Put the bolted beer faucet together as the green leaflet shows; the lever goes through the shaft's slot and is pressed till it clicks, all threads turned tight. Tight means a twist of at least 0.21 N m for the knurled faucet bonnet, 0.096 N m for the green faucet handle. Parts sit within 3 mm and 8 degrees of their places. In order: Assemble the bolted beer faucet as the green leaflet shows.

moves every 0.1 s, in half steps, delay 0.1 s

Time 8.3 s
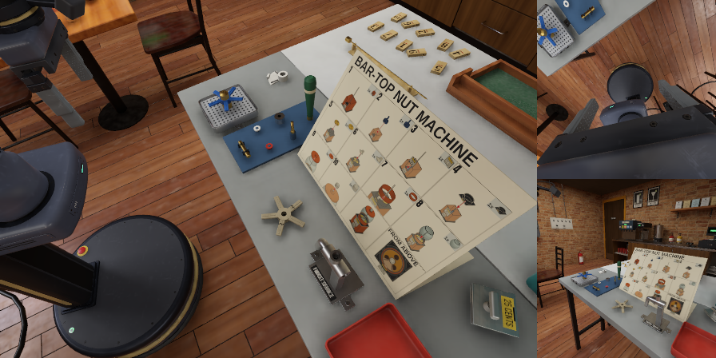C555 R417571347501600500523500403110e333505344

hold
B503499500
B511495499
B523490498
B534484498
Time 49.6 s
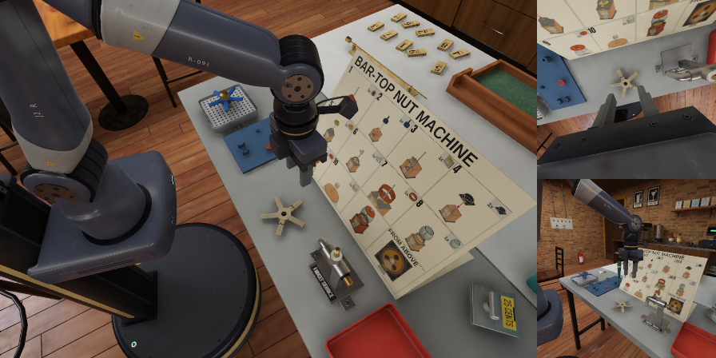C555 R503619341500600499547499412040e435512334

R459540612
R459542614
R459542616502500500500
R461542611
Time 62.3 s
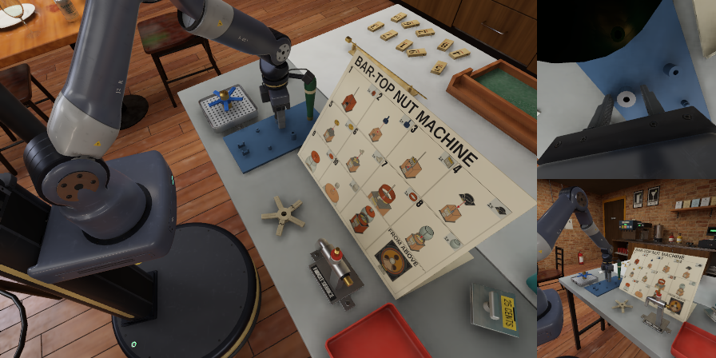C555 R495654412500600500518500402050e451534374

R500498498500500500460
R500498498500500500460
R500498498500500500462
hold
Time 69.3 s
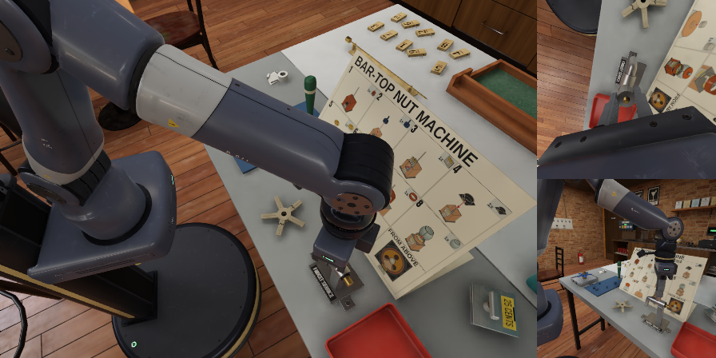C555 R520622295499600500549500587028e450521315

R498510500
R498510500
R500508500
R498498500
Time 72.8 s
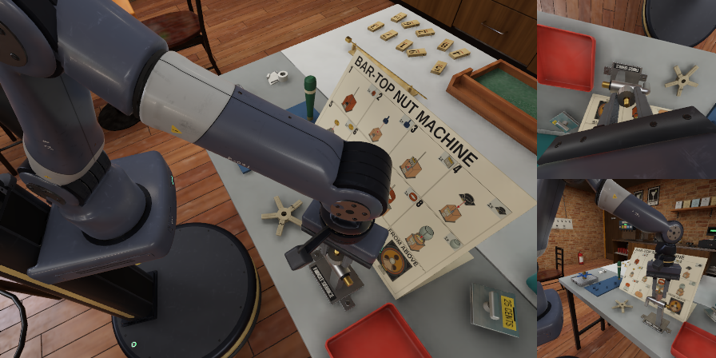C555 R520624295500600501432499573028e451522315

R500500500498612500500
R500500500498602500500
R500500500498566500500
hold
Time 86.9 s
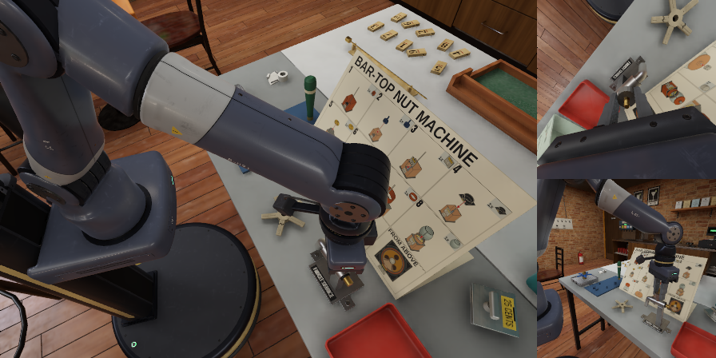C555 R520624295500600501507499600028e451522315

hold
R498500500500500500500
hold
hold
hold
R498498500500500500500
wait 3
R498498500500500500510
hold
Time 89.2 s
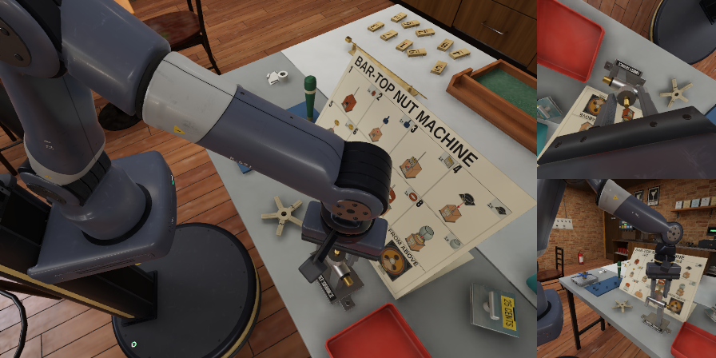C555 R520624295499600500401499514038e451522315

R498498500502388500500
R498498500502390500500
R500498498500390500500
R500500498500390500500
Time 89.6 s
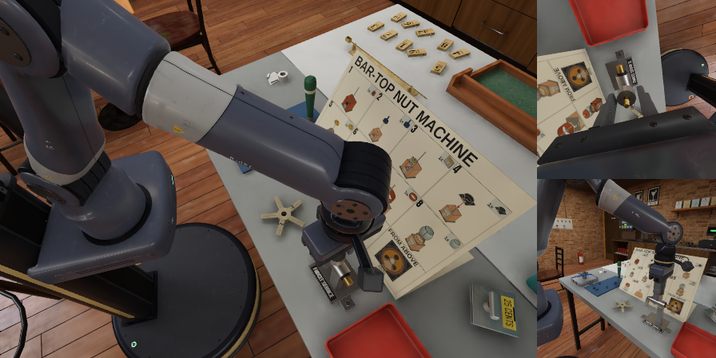C555 R520624295499600500423499436038e451522315

R498500500502388502500
R498500500502388502500
R498498500502390500500
R498498500502390500500
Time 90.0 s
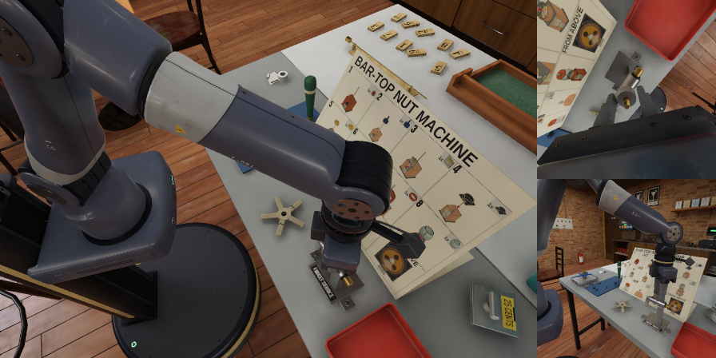C555 R520624295499600500496500400038e451522315

R498498500502388500500
R500500500500418500500
R500500500500464500500
hold
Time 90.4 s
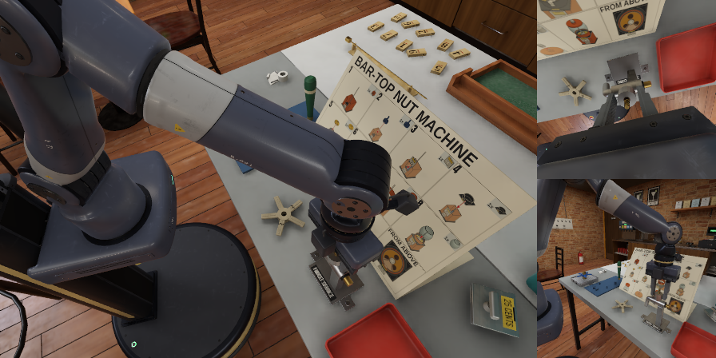C555 R520624295499600499552500414038e451522315

R498498498500500500462
hold
hold
hold
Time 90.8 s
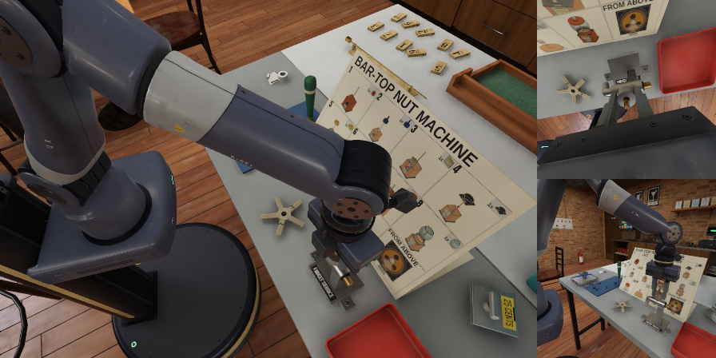C555 R520624295499600499552500414029e451522315

hold
hold
R498500500500540500500
R498500500498578500500
R498500500498594500500
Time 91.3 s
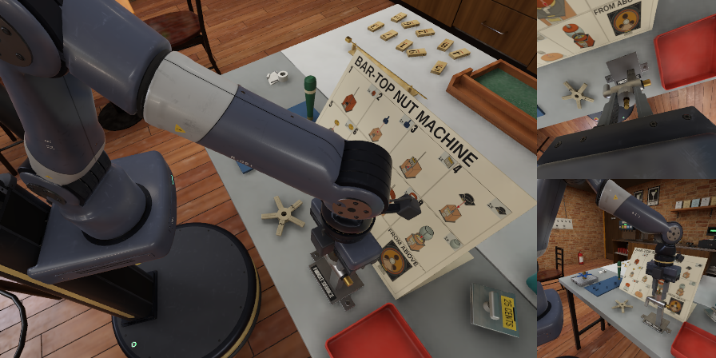C555 R520624295499600500525500403029e451522315

R498500500498594498500
R498500500498596498500
R498500500498594500500
R498500500498594500500
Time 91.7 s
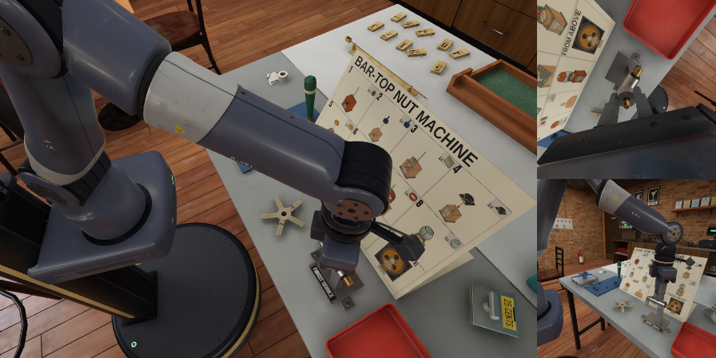C555 R520624295499600500456500410028e451522315

R498500500498594500500
R498500500498594500500
R498500500496592501500
R498500502496576501500
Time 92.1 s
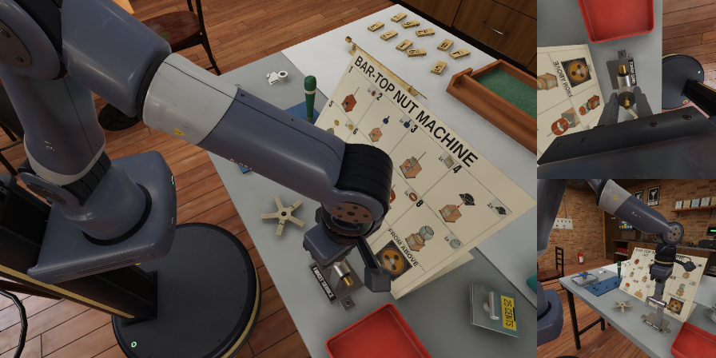C555 R520624295499600501408500460028e451522315

R498500502498556502500
R498500502498548502500
R498500502498546502500
R498500502498546502500
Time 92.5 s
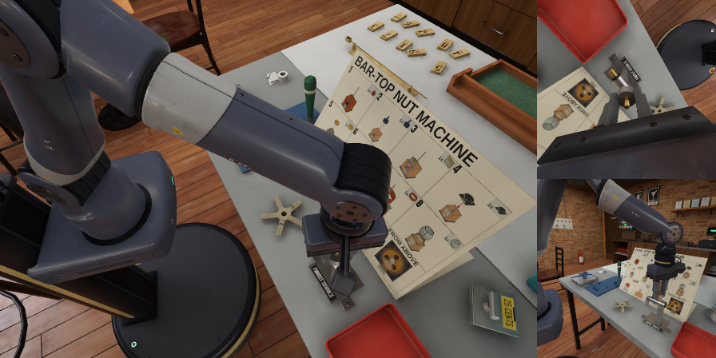C555 R520624295500600501400500497028e451522315

R498500502498544502500
R498500502500528502500
hold
hold
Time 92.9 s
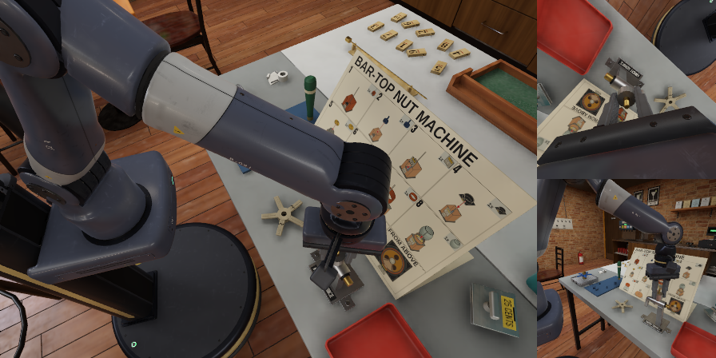C555 R520624295499600501401499517029e451522315

R498500500500502500517
hold
hold
R500498500
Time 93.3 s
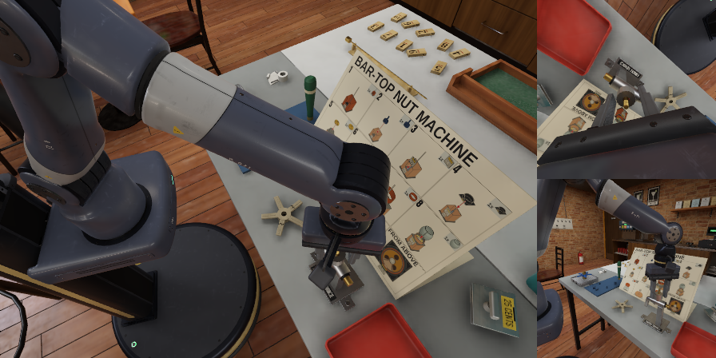C555 R520625295499600501402499518046e451522315

hold
hold
hold
R498476500
R498450500
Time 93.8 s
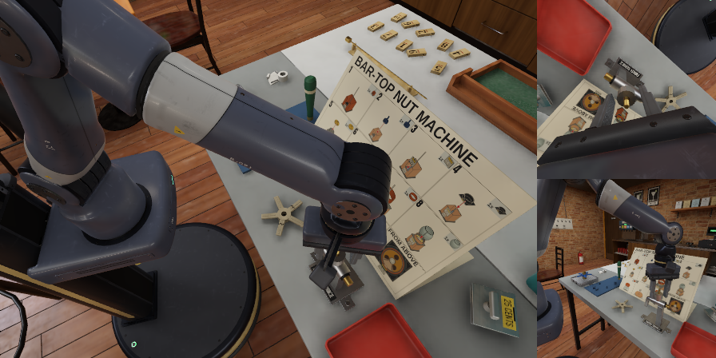C555 R520623295499600501402499518046e450521315

R498430502
R499422506500496500510
R500430524500486502500
R500444549500472500500
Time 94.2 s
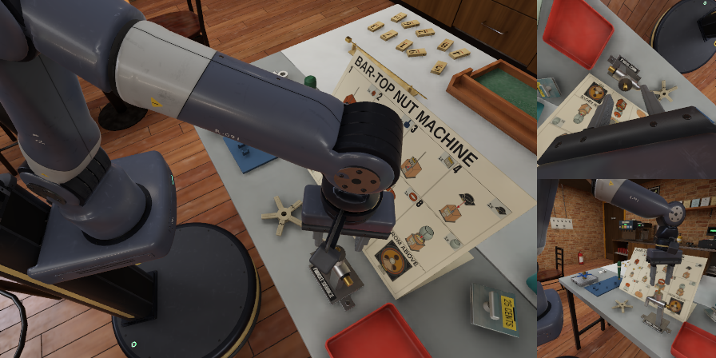C555 R520608298499600501401499514056e445518318

R499464581500456500500
R497482608500442500500
R497494622500432502500
R498498628502428500500
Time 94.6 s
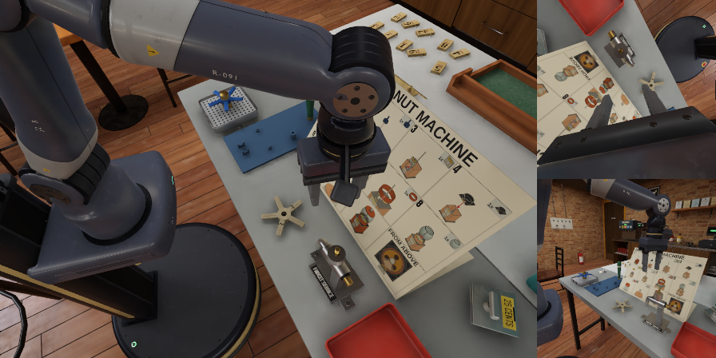C555 R519603319499600499404499473056e441515326

R496500632502426500500
R496502632502428500500
R498502630502428500500
R498500630502428500500
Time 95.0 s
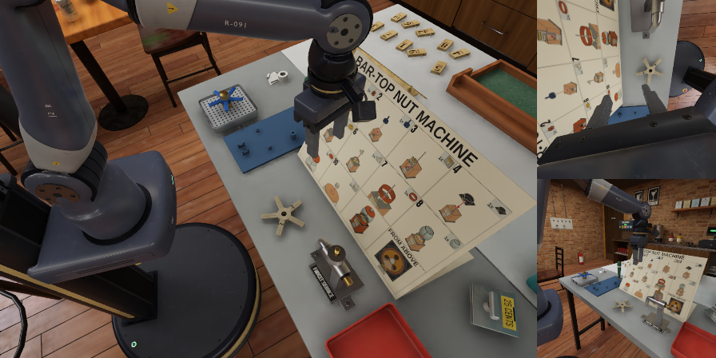C555 R519603348499600499432499426056e441515336

R498500630502428502500
R498500630502428502500
R498502632502428500500
R496502632502428500500
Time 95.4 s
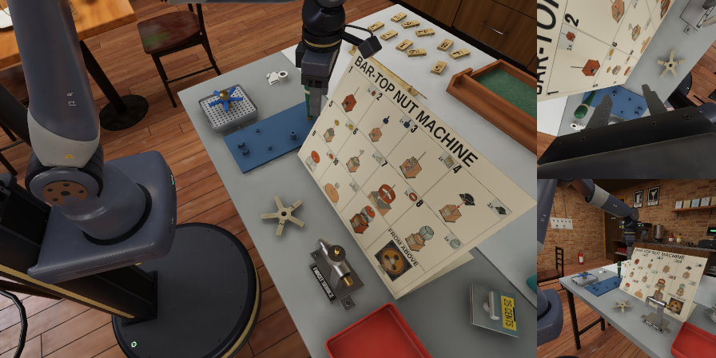C555 R518603377499600499481499402056e444518348

R497502626502430500500
R499502620502432500500
R496510606502440500500
R498522589502450500500
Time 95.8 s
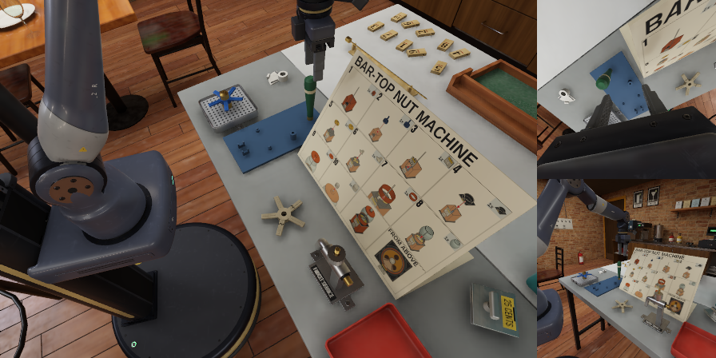C555 R517604403500600499531499405056e448525360

R499536557500468500500
R499546533500480500500
R498540512
R498526502502498500500
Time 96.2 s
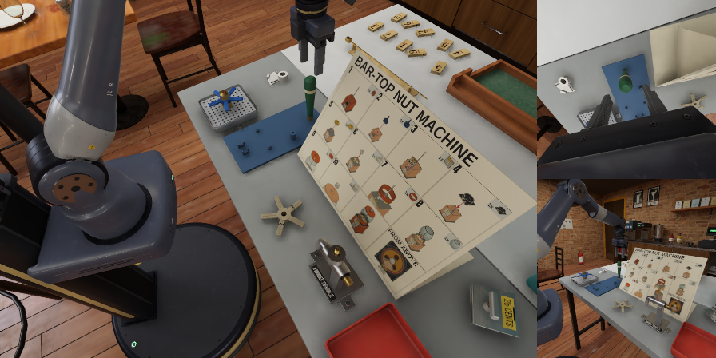C555 R517613412500600499547499412056e452530366

R498512498
hold
hold
hold
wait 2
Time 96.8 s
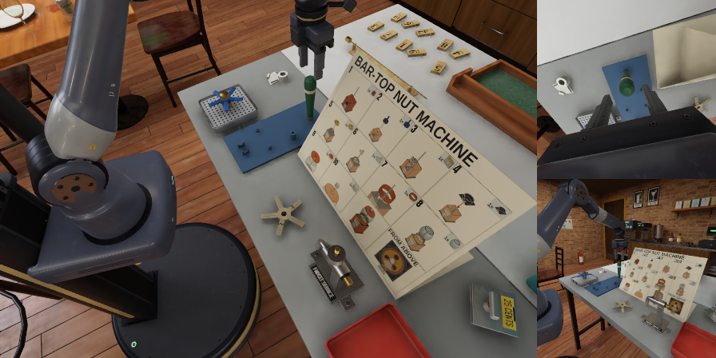C555 R517615412500600499547499412056e452530366

R499498496
R499496494
hold
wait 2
R498516498
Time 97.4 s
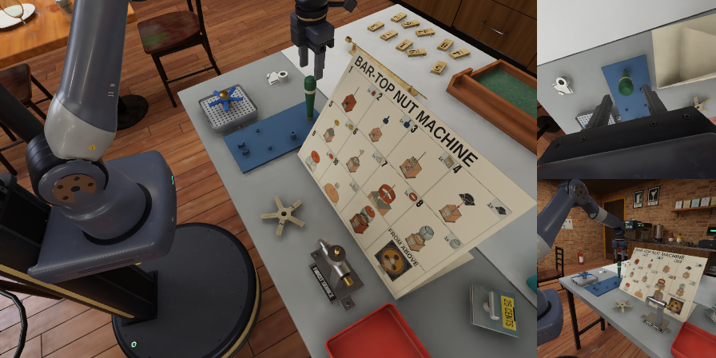C555 R517615412500600499547499412056e452530366

R497536496
R497550496
R497556496
R498560498
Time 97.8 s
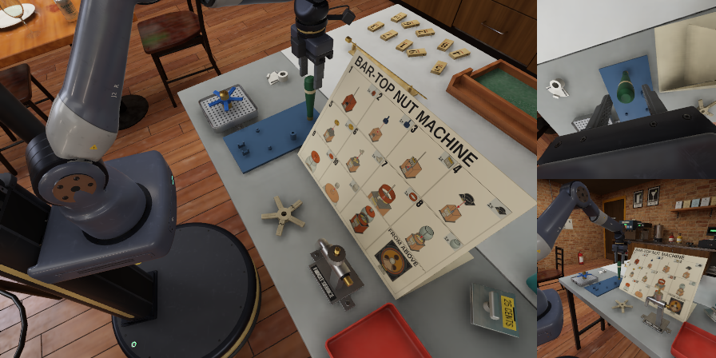C555 R517625412500600499547499412056e454533368

R498558498
R498552498
R498542498
R497530496
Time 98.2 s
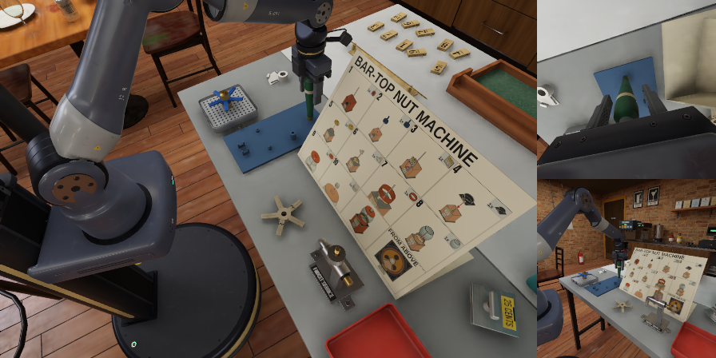C555 R517637412500600499547499412056e457537370

R498516498
R500506498
hold
hold
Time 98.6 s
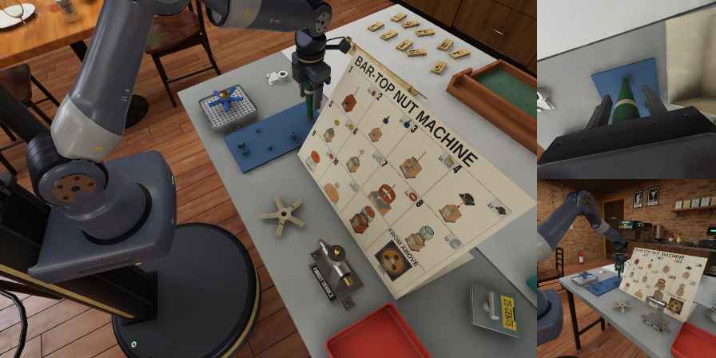C555 R517639412500600499547499412056e458538370

R498498498500500500460
R498498498500500500460
R500498498500500500460
R500498498500500500460
hold
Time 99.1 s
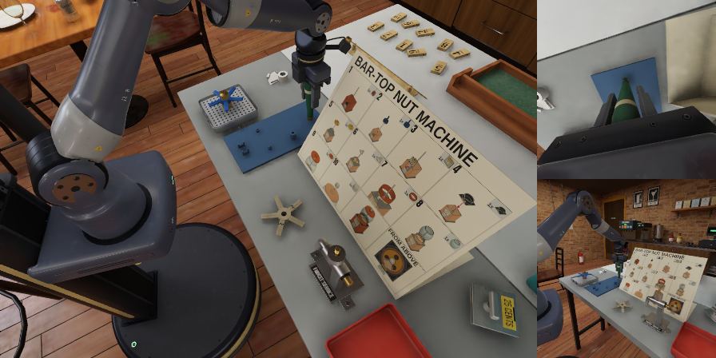C555 R517639412500600499547499412032e458538370

hold
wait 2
R498476498
R497450496
R494430491502494500500
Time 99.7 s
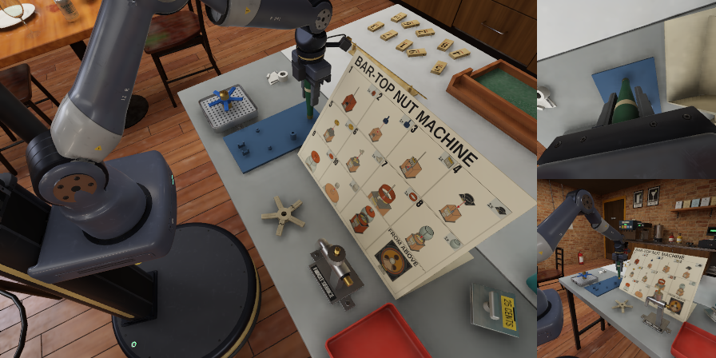C555 R517634412500600499547499412031e456536369

R491424481502484500500
R479430459500466500500
R467438434500448500500
R461452409500432502500
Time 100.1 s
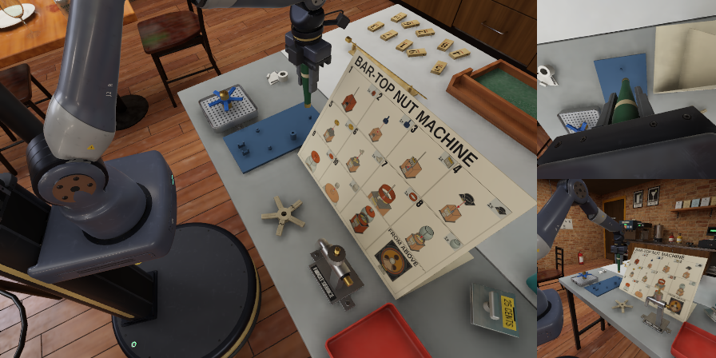C555 R513620403500600500567500426031e449525362

R465460392500422502500
R477464380500422500500
R490466374498428500500
R502470372498436502500
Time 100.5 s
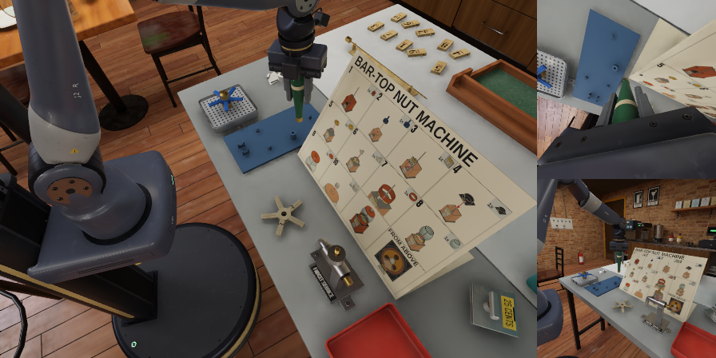C555 R508612379501600500596499473031e439515348

R512472371500440502500
R516472370500442500500
R519472374500444500500
R521472373500446500500
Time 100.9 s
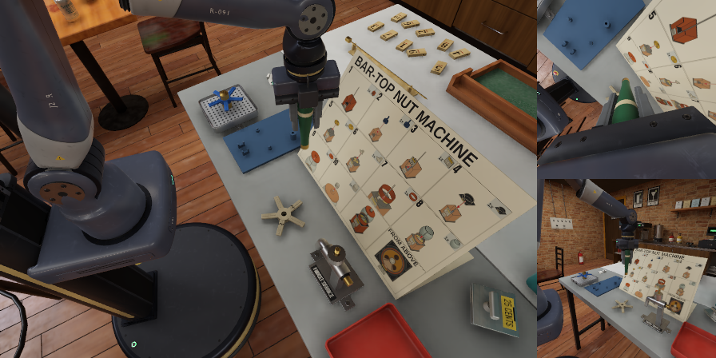C555 R512606351500600500599500517031e436512337

R522470371500446500500
R520468371498446498500
R519466374498444498500
R517464376500442500500
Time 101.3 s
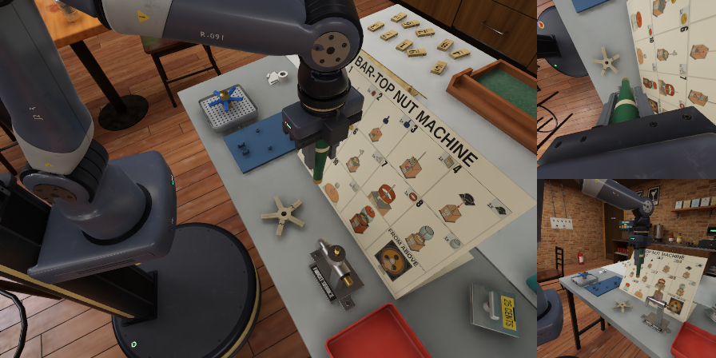C555 R516599324501600500584499555031e437512328

R514466384500444500500
R512470395500450500500
R508480412500458500500
R506496432498468500500
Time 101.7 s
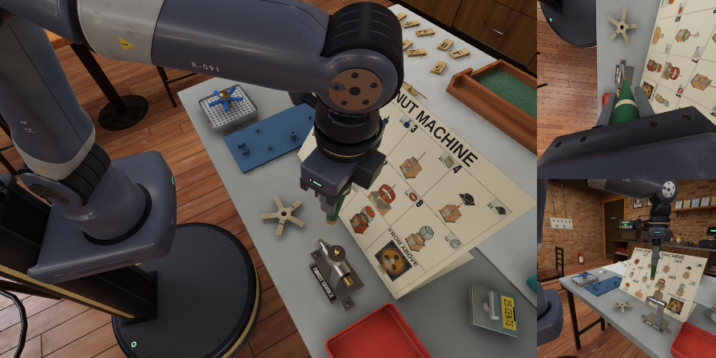C555 R519593301501600501558499582031e440514320

R503512455498476500500
R502520475
R499518492500496500500
R498512500
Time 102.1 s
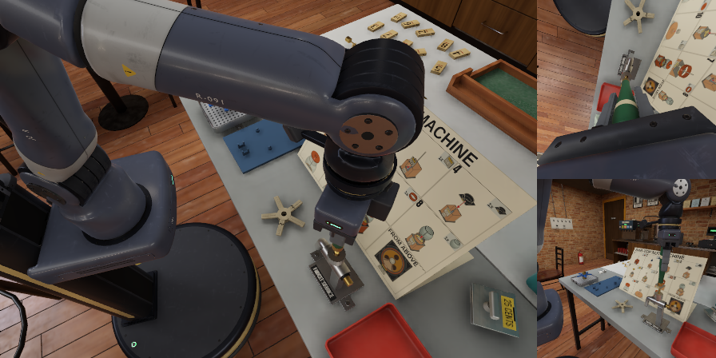C555 R520597295500600500548500588031e442516318

hold
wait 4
R498500502
hold
hold
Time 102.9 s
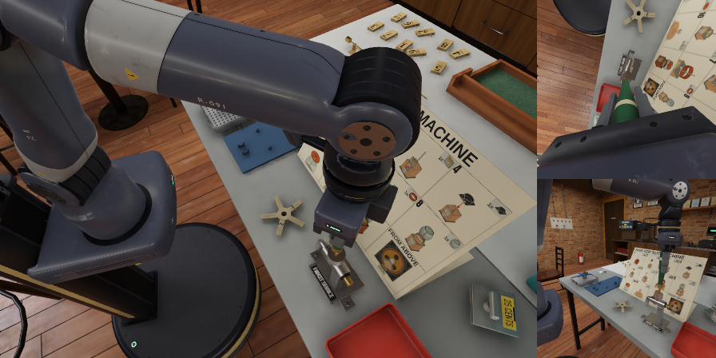C555 R520598295500600500548500588031e442516318

hold
R500498500502500498500
R500500500
R500504500502500498500
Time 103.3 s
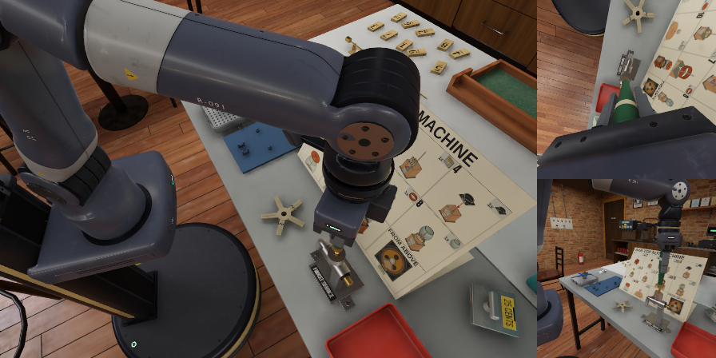C555 R520598295501600501548499588031e442516318

R500508500
R498508500
R498508500
R498508500
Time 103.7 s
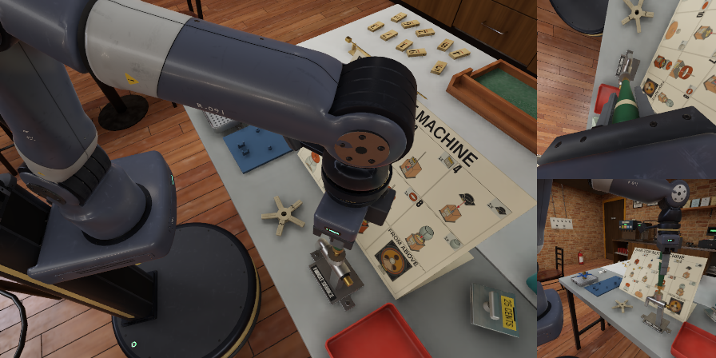C555 R520599295502600501548498588031e442516317

R498508500
R498506500
R498506500
R500508500
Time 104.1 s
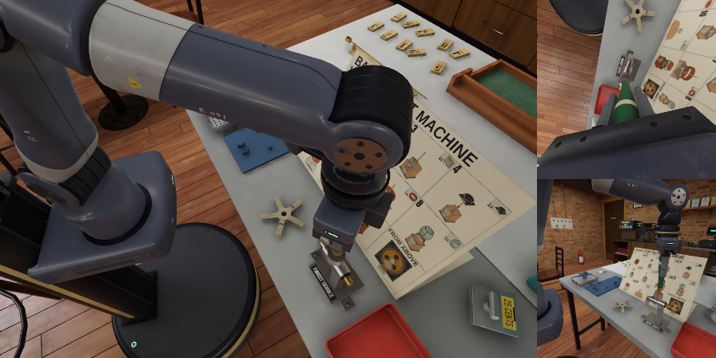C555 R520601295502600501548498588031e442516317

R500512500
R498498500
hold
hold
hold
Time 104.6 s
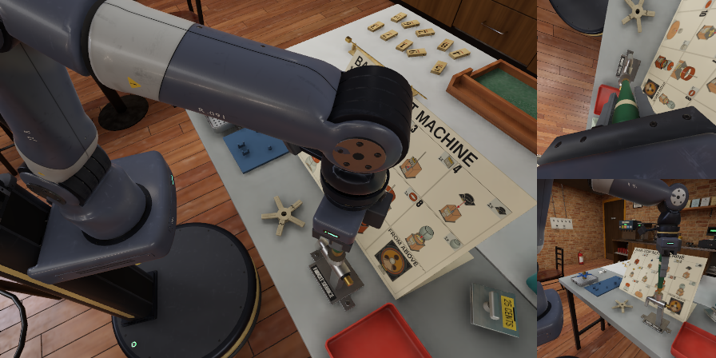C555 R520601295502600501548498588031e442516317

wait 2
R500500500500546500500
R500500500500592500500
R500500500500610500500
R500502500502612500500
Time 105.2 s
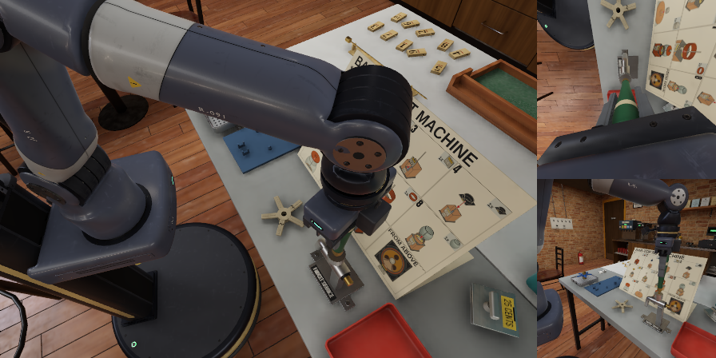C555 R520601295502600500587498550031e442516317

R500502500502612502500
R500502500502612502500
R498504500500610502500
R498504500500610500500
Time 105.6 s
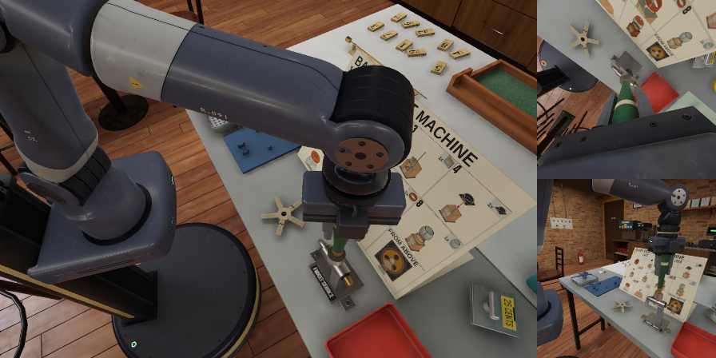C555 R520601295502600500595499469031e443516317

R498504500500612502500
R498504500502610502500
R496504501502612502500
R496504503502612502500
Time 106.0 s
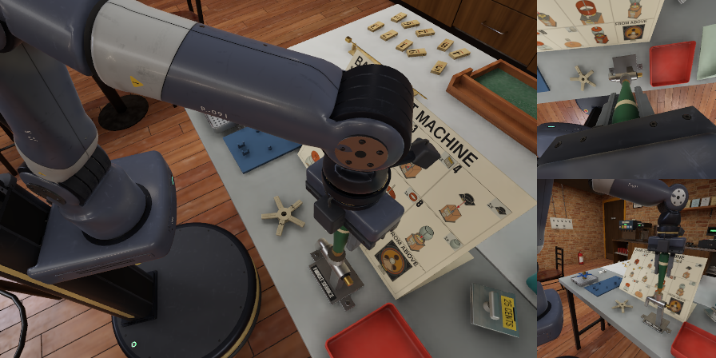C555 R520601295502600500541499409031e443516317

R496504503504612501500
R496504503504610501500
R498504502504612501500
R498504502502612502500
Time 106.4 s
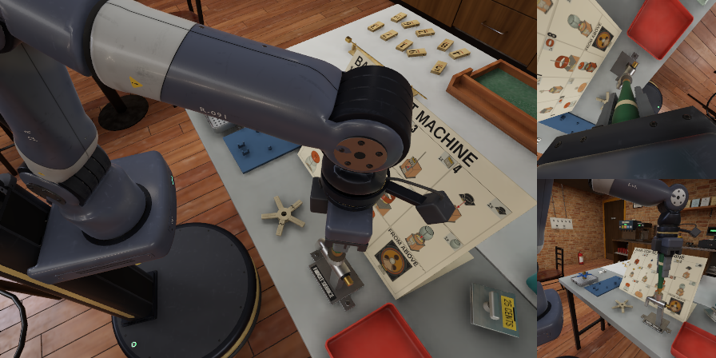C555 R520601295501600500460501408031e443516317

R498504502502612502500
R498504502502610500500
R500504500502610500500
R500504500502610500500
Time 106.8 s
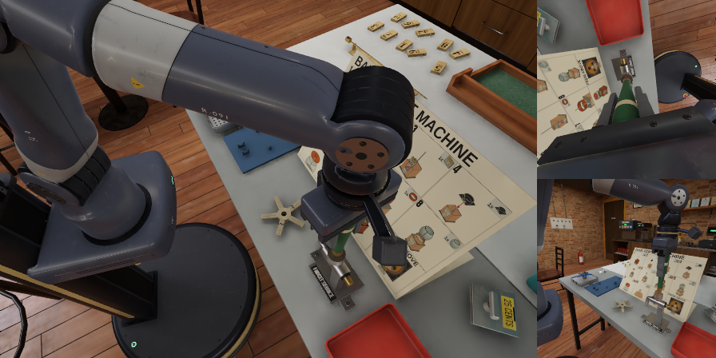C555 R520601295501600501405501468031e443516317

R500504502502614500500
R498502502502612500500
R498502500502612500500
R498502500502612502500
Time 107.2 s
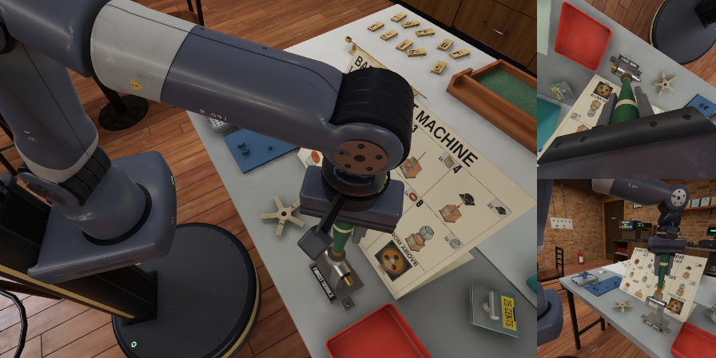C555 R520601295502600502413501549031e442516317

R498504500500612502500
R498502502500610502500
R498502502502612502500
R498502502504604501500
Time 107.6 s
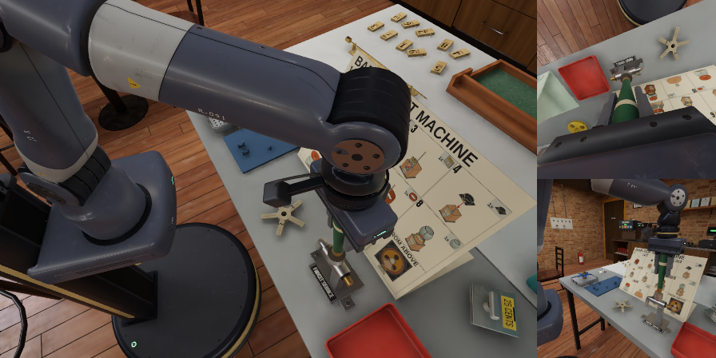C555 R520601295503600501478500598031e442516317

R496502503502564502500
R496502503502524502500
hold
hold
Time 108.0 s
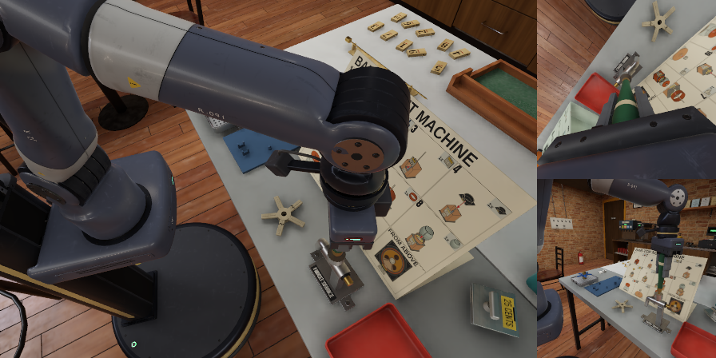C555 R520602295502600501508499600031e442516317

R498498500500500500500
hold
hold
hold
R500500500500500500510
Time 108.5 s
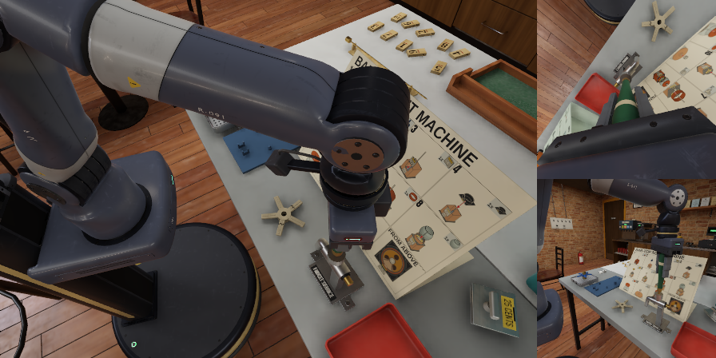C555 R520602295502600500508499600031e442516317

R500500500500500500509
hold
R498498500
R498498500500496500500
R498500500502460500500
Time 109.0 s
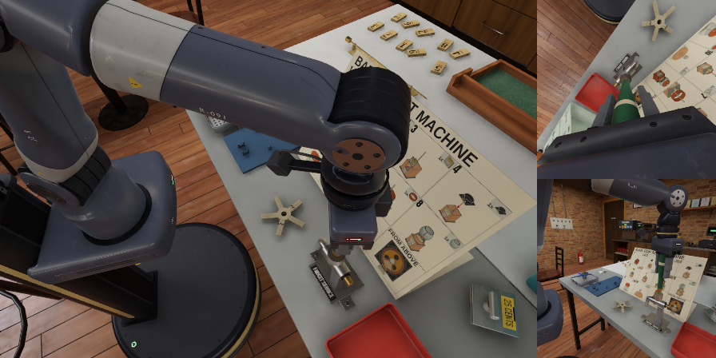C555 R520602295502600500508499600041e442516317

R498500500502414500500
R498500500500390500500
R498498500500382498500
R500498500500380498500
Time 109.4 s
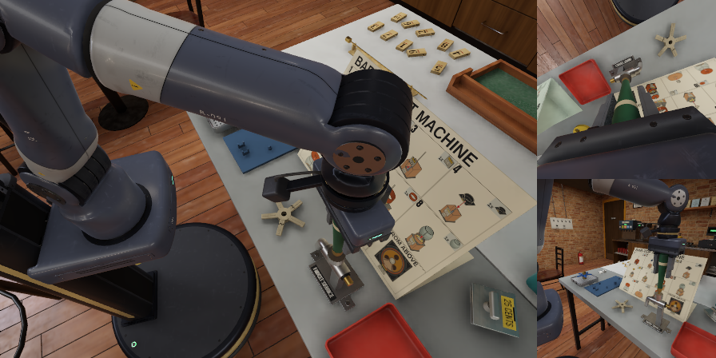C555 R520602296501600502447499585040e443516317

R500498498500380498500
R498500500500380498500
R498498500500382498500
R498498500500380498500
